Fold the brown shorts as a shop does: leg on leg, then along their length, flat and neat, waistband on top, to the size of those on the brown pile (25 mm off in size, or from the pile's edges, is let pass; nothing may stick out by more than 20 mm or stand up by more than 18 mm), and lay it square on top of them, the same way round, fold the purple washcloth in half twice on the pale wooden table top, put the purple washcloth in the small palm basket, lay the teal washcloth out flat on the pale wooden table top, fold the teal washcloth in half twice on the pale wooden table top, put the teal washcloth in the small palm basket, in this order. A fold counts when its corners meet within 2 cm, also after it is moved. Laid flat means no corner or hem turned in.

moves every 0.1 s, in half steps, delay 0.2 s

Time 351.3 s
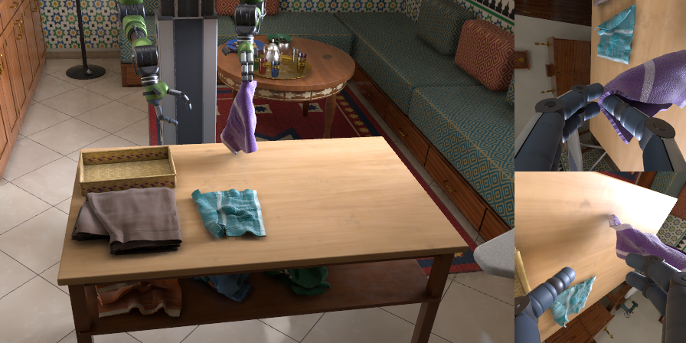C531 R439718700575565489561437547055t500463646i512536647m488536646e381658795 L497683703507552415495585552000t500510646i512495648m488494647e499658826

R499500502
hold
hold
hold
hold
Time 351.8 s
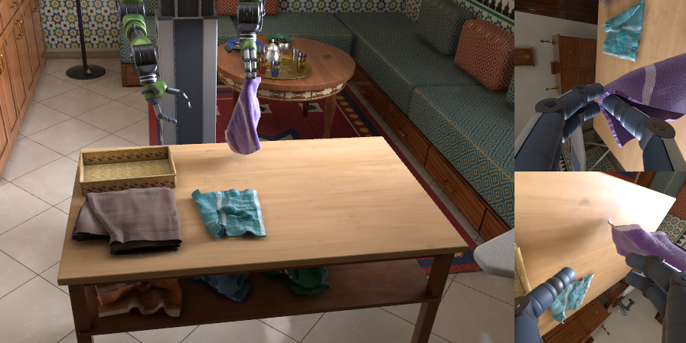C531 R438717701576564488561437548055t500463646i512536647m488536646e381658797 L499680702509550414495587550000t500510646i512495648m488494647e497658826

hold
hold
hold
hold
hold
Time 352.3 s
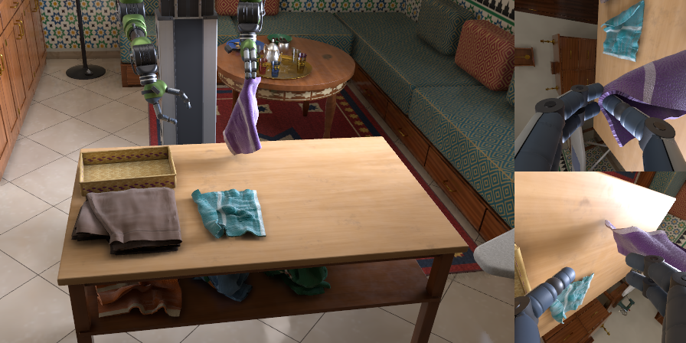C531 R438717701576564488561437548055t500463646i512536647m488536646e381658797 L499680702509550414495587550000t500510646i512495648m488494647e497658826

hold
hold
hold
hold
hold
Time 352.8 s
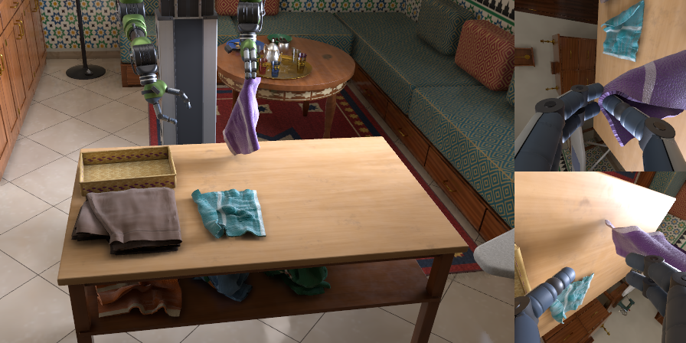C531 R438717701576564488561437548055t500463646i512536647m488536646e381658797 L499680702509550414495587550000t500510646i512495648m488494647e497658826

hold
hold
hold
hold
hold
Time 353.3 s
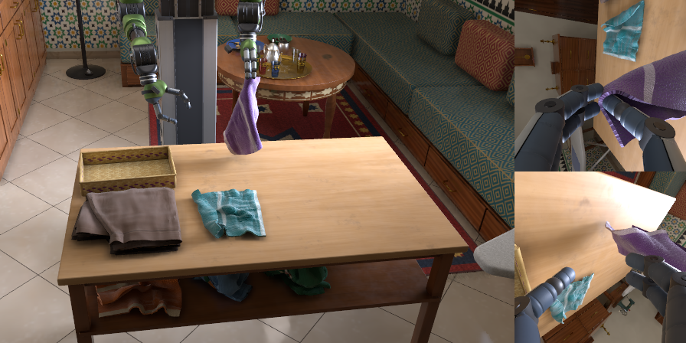C531 R438717701576564488561437548055t500463646i512536647m488536646e381658797 L499680702509550414495587550000t500510646i512495648m488494647e497658826

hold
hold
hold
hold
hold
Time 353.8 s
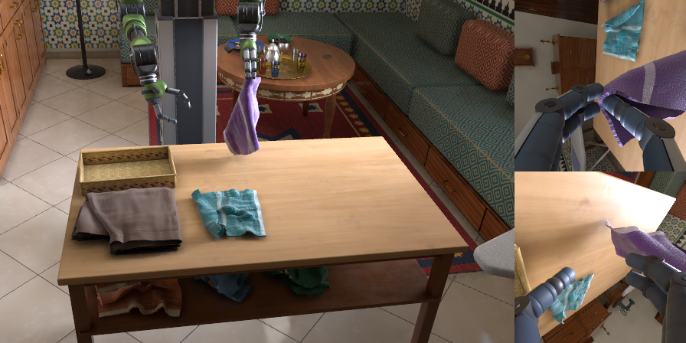C531 R438717701576564488561437548055t500463646i512536647m488536646e381658797 L499680702509550414495587550000t500510646i512495648m488494647e497658826

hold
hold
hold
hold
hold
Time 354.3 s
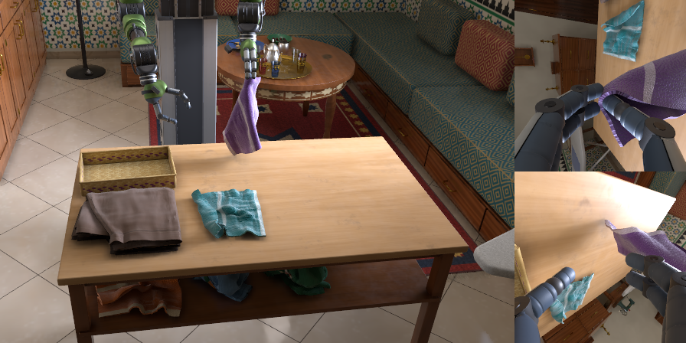C531 R438717701576564488561437548055t500463646i512536647m488536646e381658797 L499680702509550414495587550000t500510646i512495648m488494647e497658826

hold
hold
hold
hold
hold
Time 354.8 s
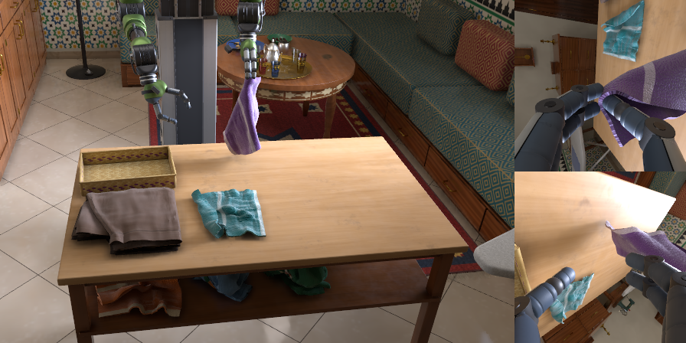C531 R438717701576564488561437548055t500463646i512536647m488536646e381658797 L499680702509550414495587550000t500510646i512495648m488494647e497658826

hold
R498500506506510499500t500498500i500503500m500502500
R499498512514522498500 L497500500500502497500
R500496517520528497500t500498500i500502500m500502500 L497500498501502496500
R500496517521530495500 L497500498501504496500
R500496517521530495500 L497502498501504496500
R501496516522530493500 L497500498500504493500
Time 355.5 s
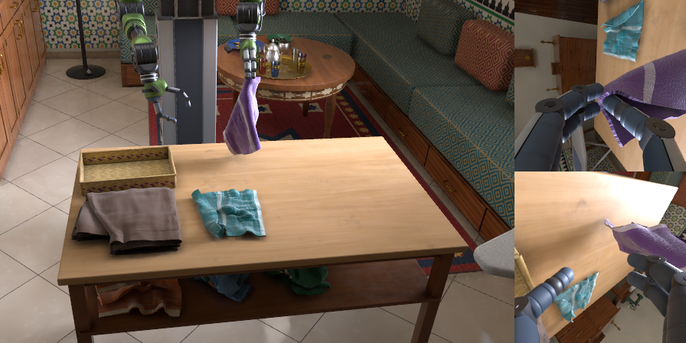C531 R438717702575564485564433537059t500462646i512538647m488537646e379657798 L499680702509550414496587550000t500510646i512495648m488494647e498658825

R503496517522530493500 L495500497500504493500
R503496517522532493500 L493500495501506491500
R503496517522532493500 L493500495501508491500
R504496515522530493500 L495500494501508488500
R504496515521530491500 L493500493501508488500
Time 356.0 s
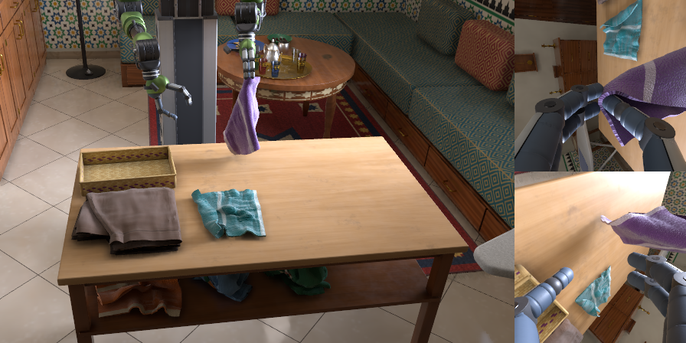C531 R438716706574564477567426509059t500461646i512538647m488537646e377656799 L498680701508550414502586550000t500510646i512495648m488494647e499659824

R504498515521530491500 L491500491502508487500
R504498515521530491500 L491500491502508487500
R505498513521530491500 L491500491503510485500
R507496515521532491500 L490500493501510484500
R507496515520532489500 L491498491501510484500
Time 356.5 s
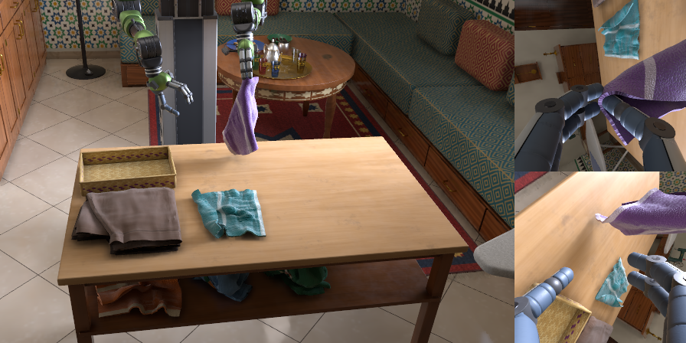C531 R439714709571563470561423481059t500461646i512538647m488537646e375656800 L497679699507550414514585551000t500510646i512495648m488494647e500659821

R507498515520532489500 L490498490501512484500
R507498515521530488500 L488498489501512484500
R509498516521530488500 L488498489503512482500
R510498514521532488500 L488498489501512481500
R510498514519532487500 L491498489501512481500
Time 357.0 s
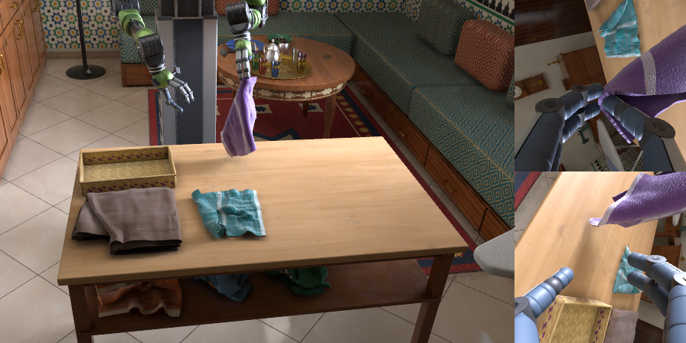C531 R441713712568563463546424455059t500461646i512538647m488537646e374655801 L494679697506551414529581550000t500510646i512495648m488494647e501660818

R511498512519532487500 L489498488501514481500
R511498512519532487500 L488498489501514481500
R511500512519532487500 L488498489501514481500
R511500512518530485500 L488498489501512481500
R511500512519530484500 L489498488502512480500
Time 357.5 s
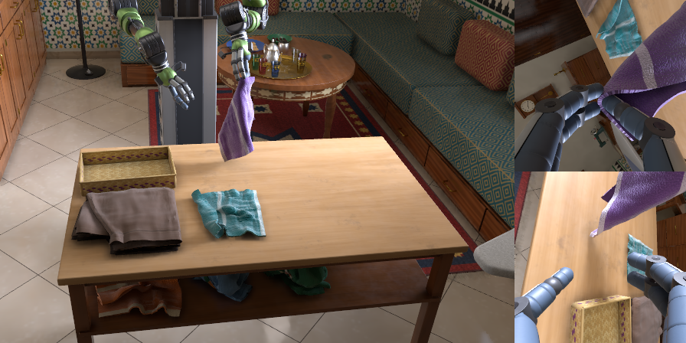C531 R443712714564563456524429434059t500461646i512538647m488537646e371654802 L492678694505551414545575548000t500510646i512495648m488494647e501661814

R511498512519530484500 L488498489502512480500
R514498512519532484500 L488498489501514481500
R514500512516532484500 L488498489503514482500
R514500512516532484500 L489498488501512481500
R514500512517532483500 L489498488501512481500
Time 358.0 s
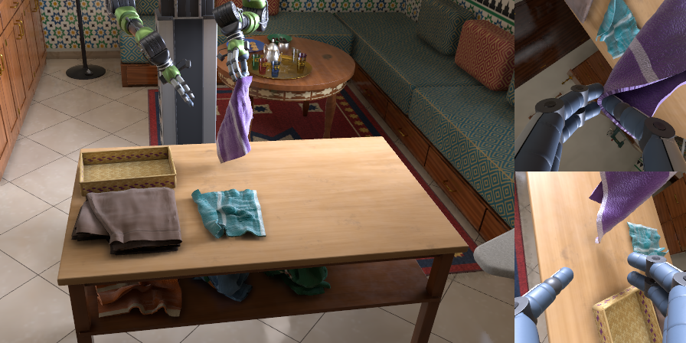C531 R445712717560563450498439421059t500461646i512538647m488537646e368653804 L489677691504552415561566543000t500510646i512495648m488494647e502662810

R515500510517530483500 L490500490500512483500
R516500511517530483500 L490500490501512484500
R518500510515530482500 L490498490501512484500
R518502510515532482500 L490498490501512484500
R516502509514532483500 L491498491500510486500
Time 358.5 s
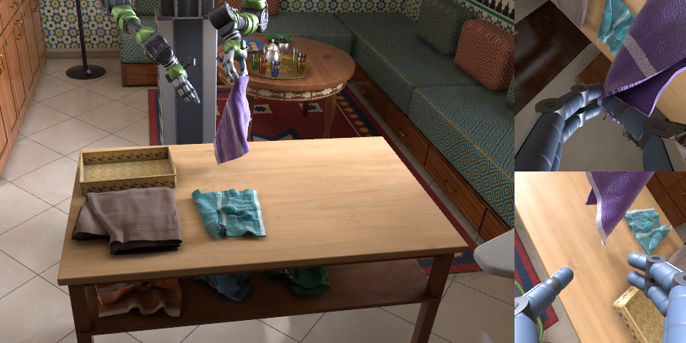C531 R449711719554563444471452418059t500461646i512538647m488537646e363651804 L487676689503552415574557537000t500510646i512495648m488494647e501662807

R518502510514530483500 L493500493500510486500
R518500510514530480500 L493500493500510486500
R519500508514530480500 L493500493499510487500
R519500508512530479500 L492500494501508488500
R520502509511530481500 L493500495500508490500
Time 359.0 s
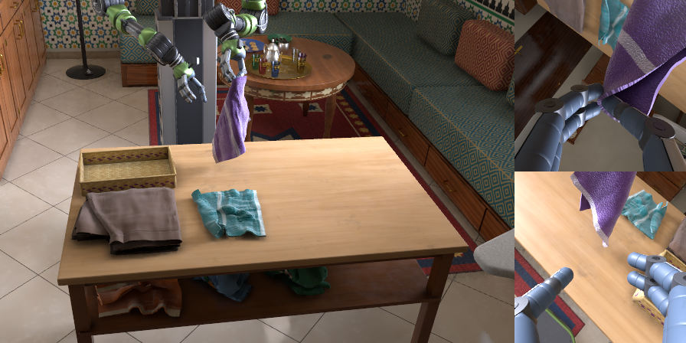C531 R452711720549563439447465422059t500461646i512538647m488537646e357650801 L485676686502553415582548532000t500510646i512495648m488494647e501662805

R519504508511530481500 L495500494500506490500
R519504508511530481500 L496500495500506493500
R520502507511530481500 L496500495500506493500
R521502508511530481500 L497500498500504493500
R523502506511530481500 L497500498499504494500
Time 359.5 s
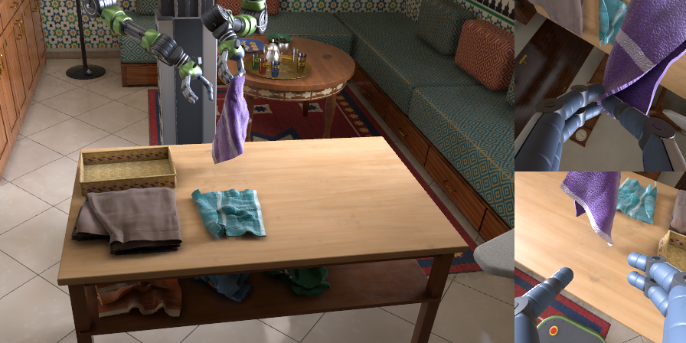C531 R456711722542562434424484437059t500461646i512538647m488537646e351650793 L483675685501553415588540526000t500510646i512495648m488494647e500662804

R523502506509528480500 L498500499501502496500
R520502507508526481500
R515502506508518486500 L499502502501502498500
R509502504504510491500 L499502502
hold
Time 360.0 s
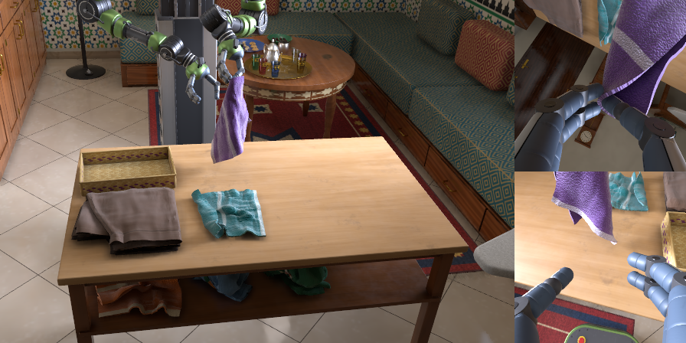C531 R461711723536561430411500455059t500461646i512538647m488537646e348652783 L483675684501553415590536524000t500510646i512495648m488494647e500663803

hold
hold
hold
hold
hold
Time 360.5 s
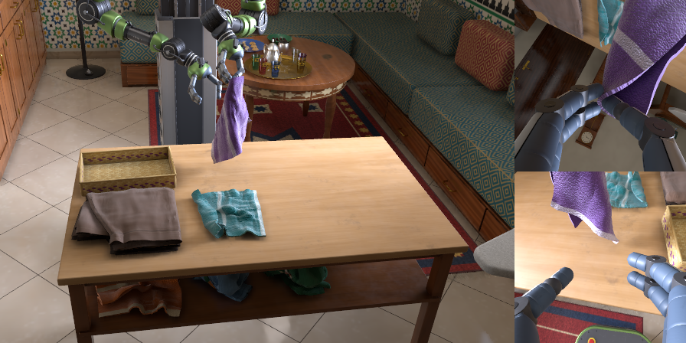C531 R462711723535561429409505459059t500461646i512538647m488537646e349652781 L482675684501553415590536523000t500510646i512495648m488494647e500663803

L503502502
hold
hold
hold
hold
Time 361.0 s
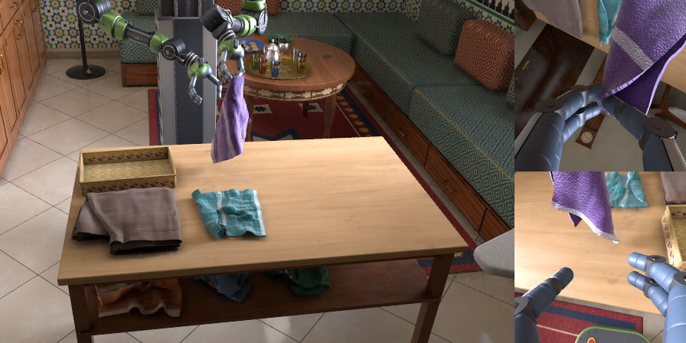C531 R462711723535561429409505459059t500461646i512538647m488537646e349652781 L483675684501553415590536523000t500510646i512495648m488494647e500663803

hold
hold
hold
hold
hold
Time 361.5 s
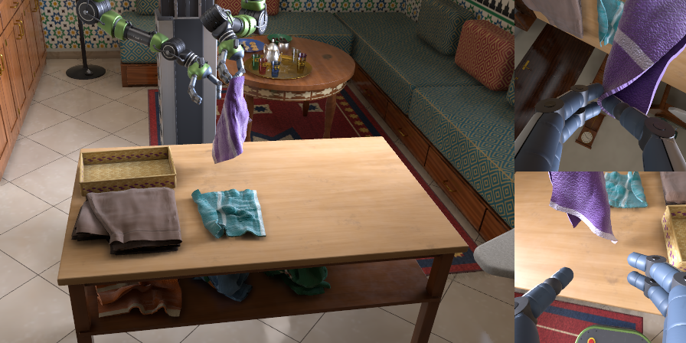C531 R462711723535561429409505459059t500461646i512538647m488537646e349652781 L483675684501553415590536523000t500510646i512495648m488494647e500663803

hold
hold
hold
R499502502 L500500503499494509500
R497500500500498500500 L503500502500486517500
R493502500499494502500 L505502503500482524500
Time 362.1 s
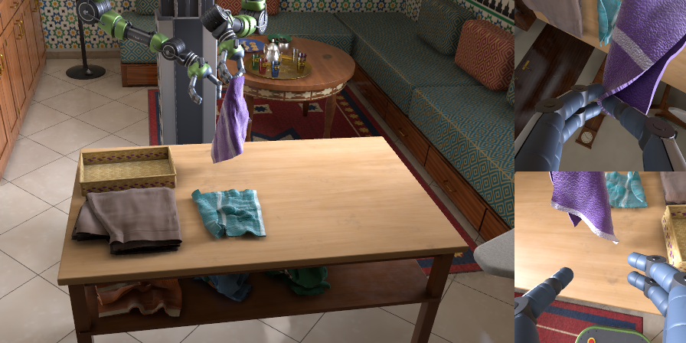C531 R462711723535561429409505459059t500461646i512538647m488537646e349652781 L483675684501553415590536523000t500510646i512495648m488494647e500663803

R491502499497492500500 L507502505499482526500
R488502496497492500500 L507502505499482526500
R488502496498490499500 L507500505500480527500
R483502496497488500500 L507500505501480530500
R483500496496486499500 L507502505501480530500
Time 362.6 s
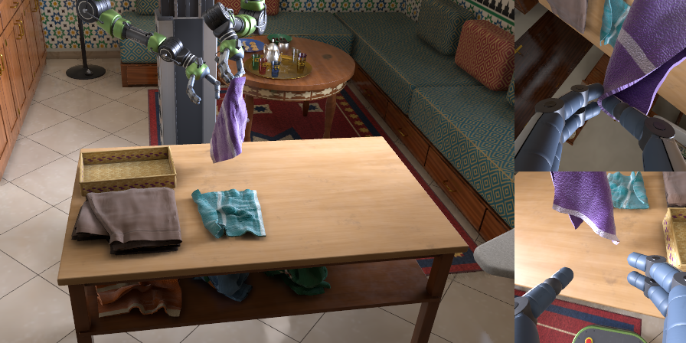C531 R461711723538561430411504455059t500461646i512538647m488537646e348651784 L484675684502553415580550534000t500510646i512495648m488494647e500663802

R483500493496486499500 L507502505501478530500
R483500493495486497500 L508502503501478530500
R483500493495484497500 L508500503501478530500
R482500495495482497500 L508500503501478530500
R482500495496482499500 L509500504500476532500
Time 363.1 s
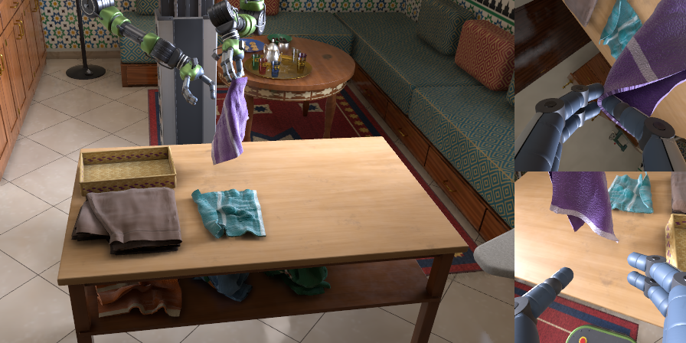C531 R457711721544559433415503447059t500461646i512538647m488537646e350650794 L485675685504554416559567546000t500510646i512495648m488494647e499663801

R482500495496484499500 L508502506500476532500
R483500493496484499500 L508502506501476533500
R483500493496484499500 L507502505501476533500
R483500493496486499500 L508502503501476533500
R482502495497486498500 L508502503501476533500
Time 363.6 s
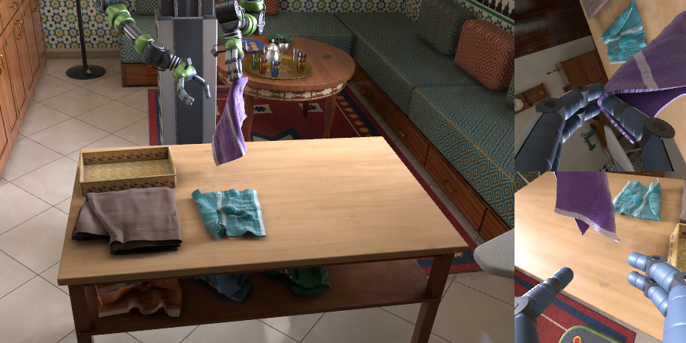C531 R453710720554556437423502436059t500461646i512538647m488537646e359649806 L487675686506556417532578554000t500510646i512495648m488494647e498663800

R485502494497488498500 L508500503501476533500
R486502495497488498500 L508500503503474534500
R488502496497490500500 L508502503503474534500
R490502498497492500500 L509502504504474532500
R491502499497494500500 L508502503503474531500
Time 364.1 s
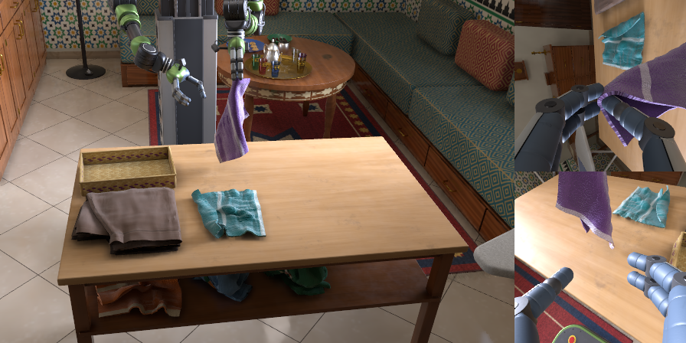C531 R450710719561554441430501429059t500461646i512538647m488537646e370650811 L489675686507558419503581558000t500510646i512496648m488494647e497663800

R494502498500494500500 L508500503503472531500
R497502500500496500500 L507500505503472534500
L509500504504472532500
L508500503504472532500
L508500503505472531500
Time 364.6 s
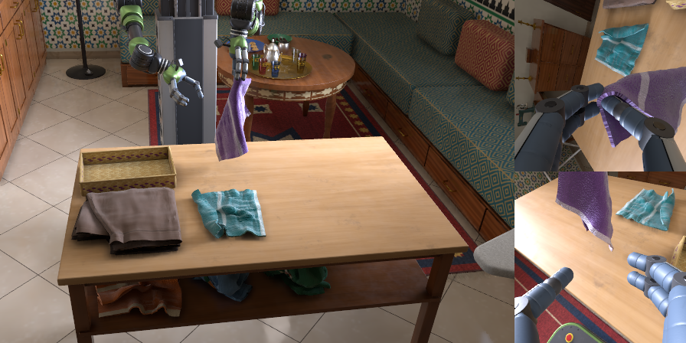C531 R448710718564553444434500425059t500461646i512538647m488537646e376650812 L491675687509562422467575557000t500509646i512496648m488494647e497663799

L507502505505472531500
L507502505504472529500
L508502503504470529500
L508500503504470529500
L508500503505470528500
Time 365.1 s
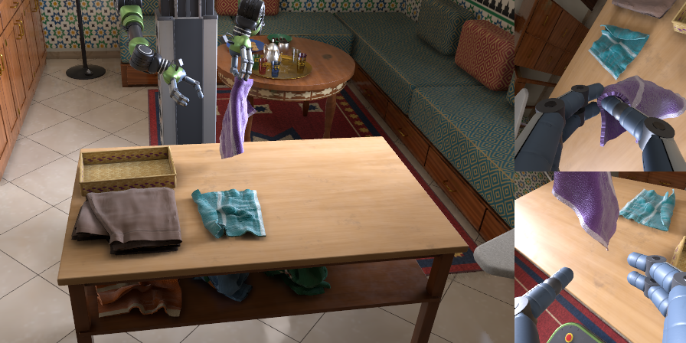C531 R448710718564553444435500424059t500461646i512538647m488537646e376650812 L492675687509568427438561549000t500509646i512496648m488494647e497663798

L507502505505472528500
L507502505506472526500
L507502505506472526500
L506500502506472526500
L506500502507472525500
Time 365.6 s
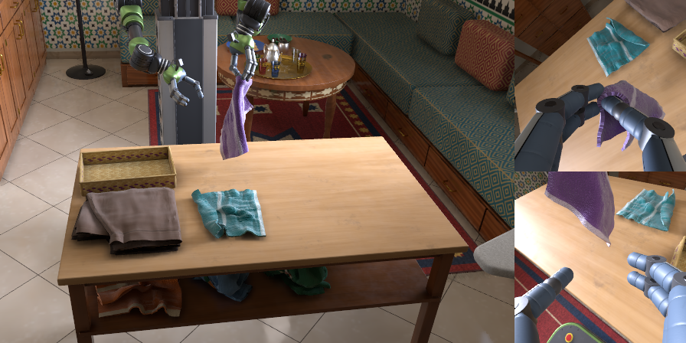C531 R448710718564553444435500424059t500461646i512538647m488537646e376650812 L494675688510573432417544534000t500509646i512496648m488494647e496663799

L508500503506472523500
L508500503507472522500
L507502505507472522500
L506500502507472522500
L505502503508472520500
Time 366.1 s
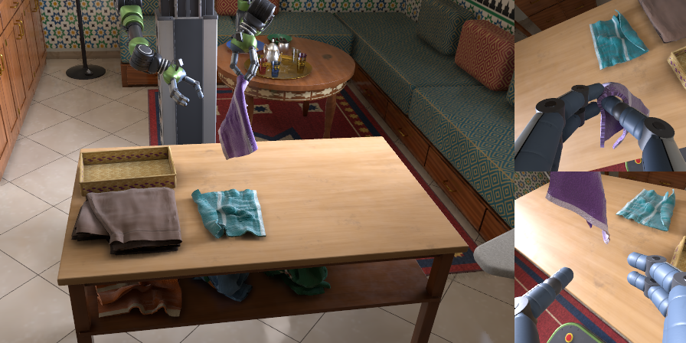C531 R448710718564553444435500424059t500461646i512538647m488537646e376650812 L496675689510578438404525516000t500509646i512496648m488494647e496663799

L506500502507474517500
L503502502504482512500
L502502501501492506500
hold
hold
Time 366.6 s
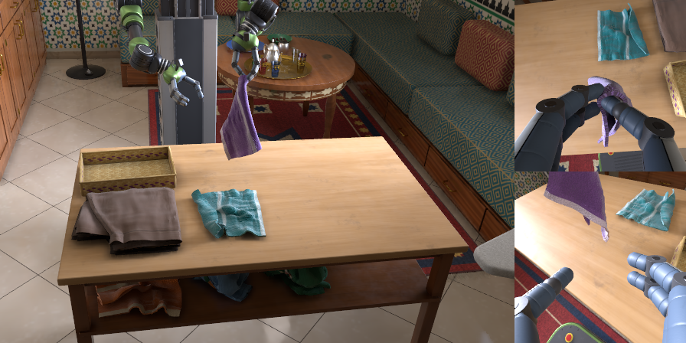C531 R448710718564553444435500424059t500461646i512538647m488537646e376650812 L497675689510583445401510497000t500509646i512496648m488494647e496663798

hold
hold
hold
hold
hold
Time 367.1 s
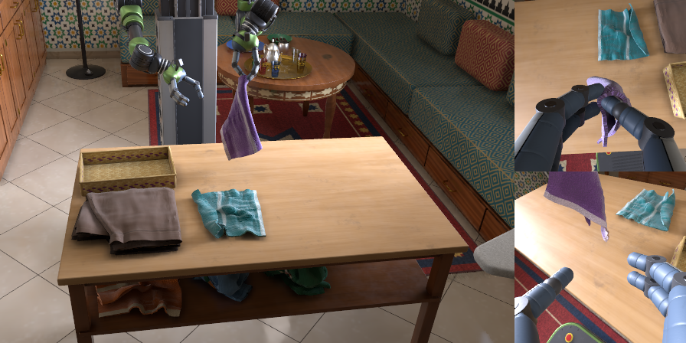C531 R448710718564553444435500424059t500461646i512538647m488537646e376650812 L497675689510583445401510496000t500509646i512496648m488494647e496663798

R502500501499502502500t500504500i500496500m500496500 L499500502500498500500
R505498503497506500500t500503500i500498500m500498500 L497500500500496500500
R508498506496508502500t500506499i500495500m500495500 L494502501500494500500
R510498507496510502500t500501500i500499500m500499500 L494502501500492500500
R513496506495510504500t500504500i500496500m500496500 L492502501500488500500
R513496506493512503500t500500501i500499500m500499500 L490500500500484500500
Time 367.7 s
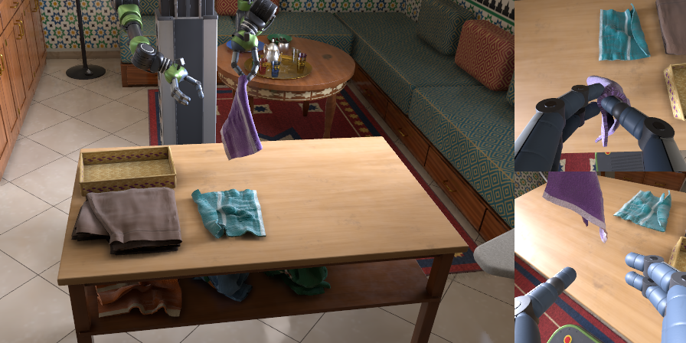C531 R449710718562553442433499426054t500465645i512535647m488535646e372650812 L497675689512583445401510494000t500509646i512496648m488494647e496663799

R514496505492514504500 L488500499500482500500
R515496506492514504500t500499500 L487502498500480500500
R515496506491516506500 L487502498499478502500
R517494504491516506500 L485502497497476500500
R517496504493518507500 L484500499498474499500
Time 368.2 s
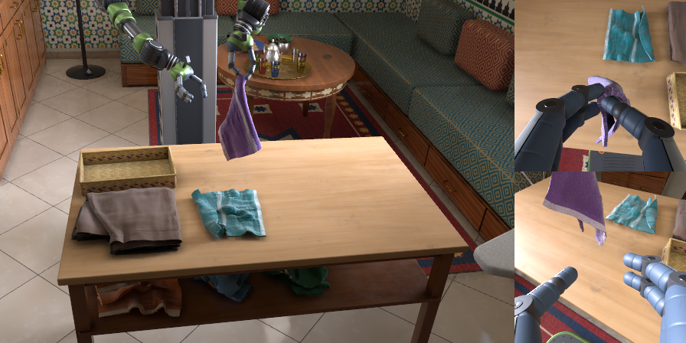C531 R452708719554551433425492434050t500466646i512533647m488533647e359648808 L494675689519583448402510480000t500509646i512496648m488494647e496663800

R520492502490518503500 L484502499500472500500
R520490502492514501500 L484502499500470500500
R516490501493510500500 L485502497499472502500
R509496501 L488500499499480502500
R504500501497504500500
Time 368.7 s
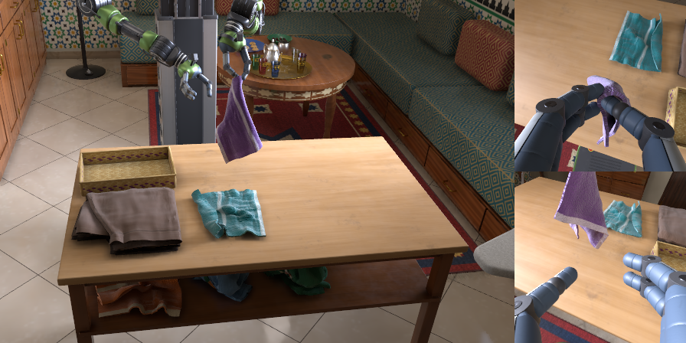C531 R455707719544549424418486444050t500466646i512533647m488533647e347649792 L491675688529583452408510462000t500509646i512496648m488494647e497663800

L499500502500498500500
hold
hold
hold
hold
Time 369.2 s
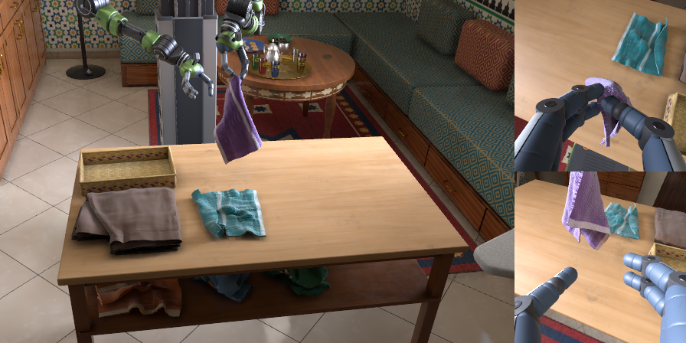C531 R456706719541547422417485447050t500466646i512533647m488533647e346649788 L490675688532583455412509454000t500509646i512496648m488494647e497663799

L500502503
R499502502
hold
hold
hold
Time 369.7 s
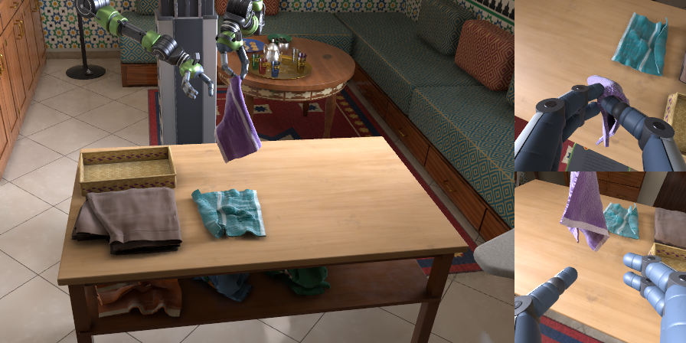C531 R456706719541547422417485447050t500466646i512533647m488533647e346649788 L490675688532583455412509454000t500509646i512496648m488494647e497663800

hold
hold
hold
hold
hold
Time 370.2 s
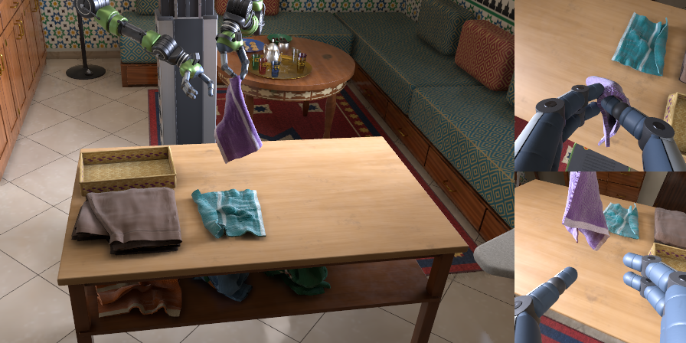C531 R456706719541547422417485447050t500466646i512533647m488533647e345649789 L490675688532583455412509454000t500509646i512496648m488494647e497663800

hold
hold
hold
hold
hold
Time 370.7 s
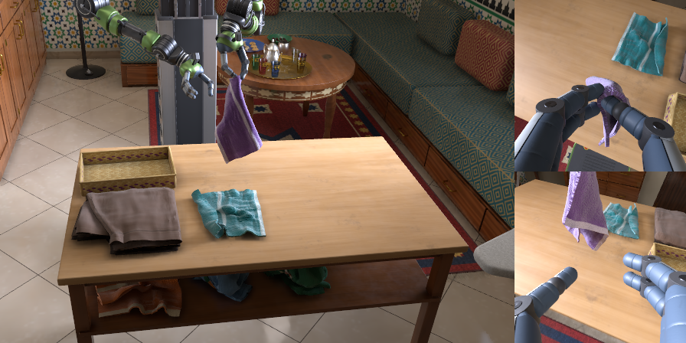C531 R456706719541547422417485447050t500466646i512533647m488533647e345649789 L490675688532583455412509454000t500509646i512496648m488494647e497663800

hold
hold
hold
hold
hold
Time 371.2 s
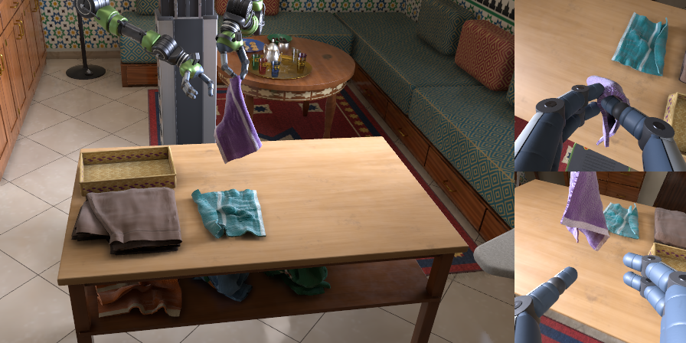C531 R456706719541547422417485447050t500466646i512533647m488533647e345649789 L490675688532583455412509454000t500509646i512496648m488494647e497663800

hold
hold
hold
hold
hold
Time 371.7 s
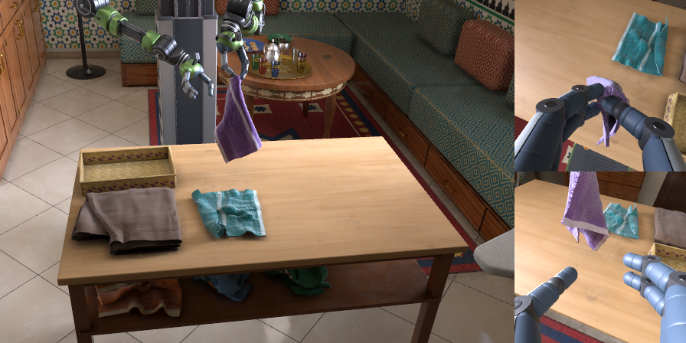C531 R456706719541547422417485447050t500466646i512533647m488533647e345649789 L490675688532583455412509454000t500509646i512496648m488494647e497663800

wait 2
R504500501503502502500 L499502502500498500500
R507498497504506505500
R510498497505508506500 L497502500500494500500
R511498495504510508500 L497502500500492500500
R511496495504510508500 L496502499500490500500
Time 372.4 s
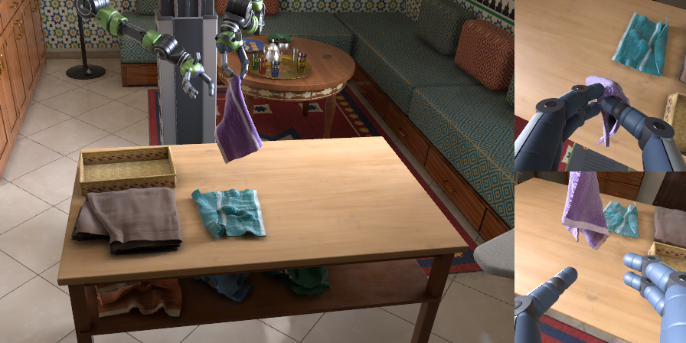C531 R457705719540548422417484447050t500466646i512533647m488533647e346649787 L490675688532583455412509454000t500509646i512496648m488494647e497663800

R512496496504512508500 L493502500500488500500
R513496495504512508500 L491502499498486499500
R513494495503514507500 L490500500498486499500
R513494495501514506500 L490502500500484500500
R515494496498514506500 L490502500500482500500
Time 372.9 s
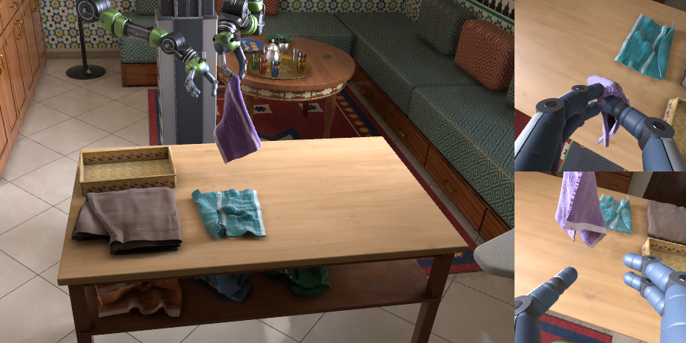C531 R459704718530554421413481454050t500466646i512533647m488533647e348652782 L489675687536583458416510447000t500509646i512496648m488494647e497663798

R515496496498512506500 L490502500500482500500
R516496494497512505500 L490502500500482500500
R515496496497512505500 L490502498500480500500
R515494496495512504500 L490502498500480500500
R515494496495512504500 L490500500500482500500
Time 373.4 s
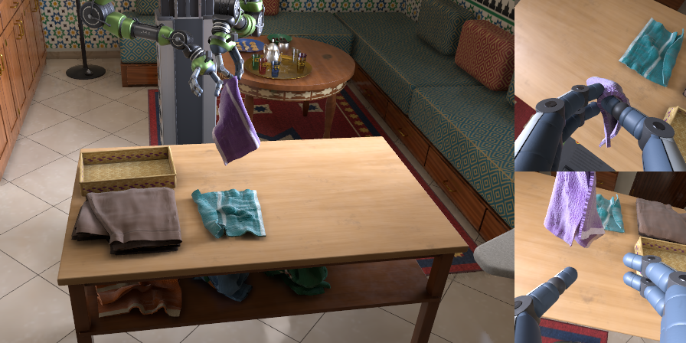C531 R462703717520555419410477462050t500466646i512533647m488533647e353655777 L487675687541583462423510437000t500509646i512496648m488494647e497663796

R515494496493512503500 L490500500498484499500
R514496498490510503500 L490500500498486499500
R514496498490510503500 L492502501500486500500
R511498498490508503500 L494502501500488500500
R511498498490506500500 L494502501500490500500
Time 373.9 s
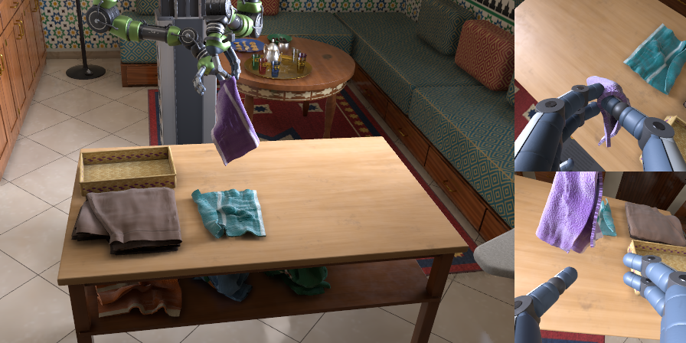C531 R465701715510551414408473473050t500466646i512533647m488533647e359658773 L484675686547583469434510426000t500509646i512496648m488494647e495663792

R508498499490506500500
R508498499490504500500 L497500500500496500500
R507498500 L499500502
L499500502500498500500
hold
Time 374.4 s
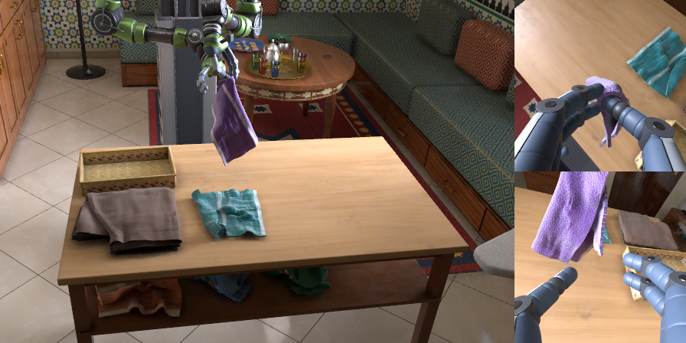C531 R467700714505544410407470480050t500466646i512533647m488533647e364659771 L483675686549583472439510422000t500509646i512496648m488494647e495663790

hold
hold
L500502503
hold
hold
